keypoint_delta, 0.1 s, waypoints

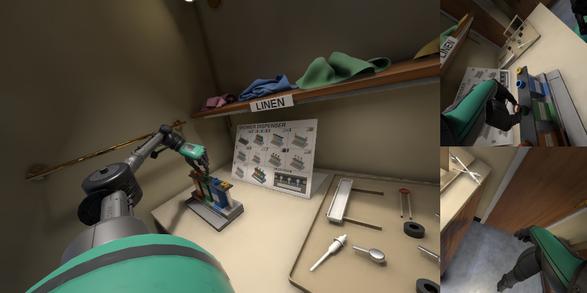R 371 345 -166, 0 100 0, 91 0 41, 96, tips 15 -12 123, 21 106 124, 4 106 125, -13 107 122, -28 104 102. L -146 267 640, 14 97 22, -87 2 49, 9, tips 15 -29 124, 15 -62 125, 7 -44 64, -10 -43 57, -22 -41 51. Base. Head 67 9. Camera 439, -8 27 96, 96 27 0

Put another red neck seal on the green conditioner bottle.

R500500500500500501501500499 L501507501507499496491500505t501496499i500504499m500500503r500501502l501501502 B500500501 E497502
